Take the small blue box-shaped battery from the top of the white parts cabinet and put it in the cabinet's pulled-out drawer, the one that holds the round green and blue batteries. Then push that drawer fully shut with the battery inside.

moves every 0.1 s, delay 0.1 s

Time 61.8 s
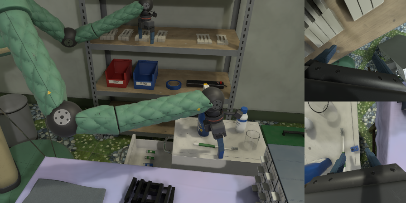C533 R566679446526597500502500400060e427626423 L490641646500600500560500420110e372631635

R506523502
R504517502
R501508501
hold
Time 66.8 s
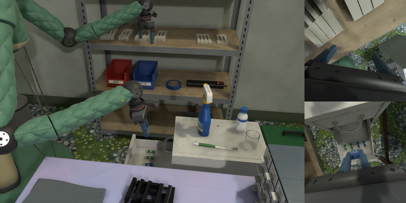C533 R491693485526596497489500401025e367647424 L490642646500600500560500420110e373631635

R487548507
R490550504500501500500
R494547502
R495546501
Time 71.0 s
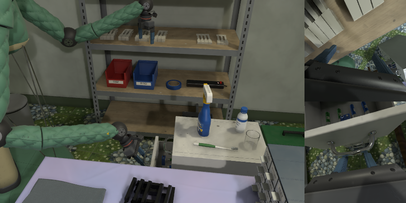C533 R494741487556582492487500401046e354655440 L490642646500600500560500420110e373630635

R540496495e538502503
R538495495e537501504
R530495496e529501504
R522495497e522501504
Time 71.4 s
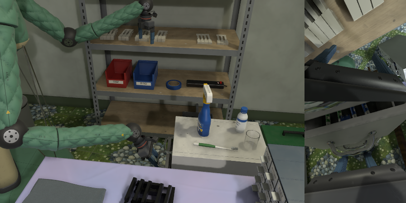C533 R508741485556582492487499401046e366656440 L490642646500600500560500420110e373630635

R515496498e517500503
R513496498
R507496499
hold
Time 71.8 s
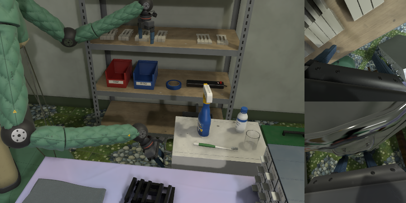C533 R514740484556582492487500401047e372656441 L490642646500600500560500420110e373631635

hold
R497496500
R489495501
R476492503
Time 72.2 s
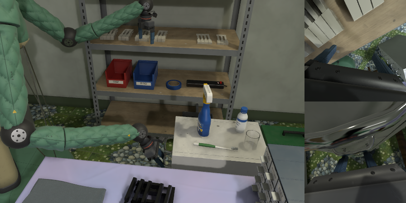C533 R513740484556582492487500401046e372656441 L491642646500600500560500420110e373631635

R465491504500501499534
R461485505
R459480506
R464477504
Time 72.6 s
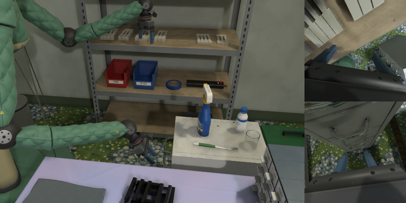C533 R497734486557582492486500401046e356655438 L490641646500600500560500420110e373631635

R468478504e477494490
R477481503e485494491
R485486502e491497496
R492492501e496499500
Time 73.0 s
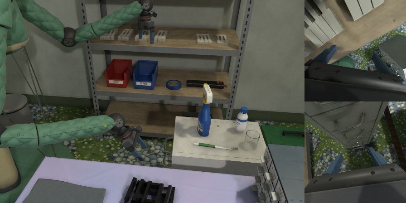C533 R487726488557582492486500401080e347652435 L490642646500600500560500420110e373630635

Re501501501
hold
hold
hold
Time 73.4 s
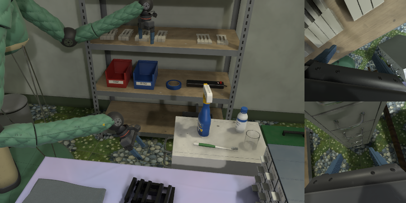C533 R487726488557582492486500401080e346652435 L490642646500600500560500420110e373630635

hold
hold
hold
hold
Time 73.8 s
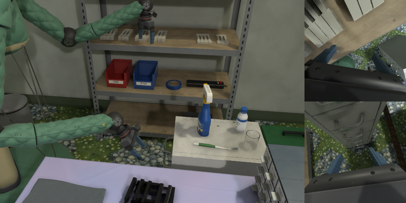C533 R487726488557582492486500401080e346652435 L490642646500600500560500420110e373630635

done
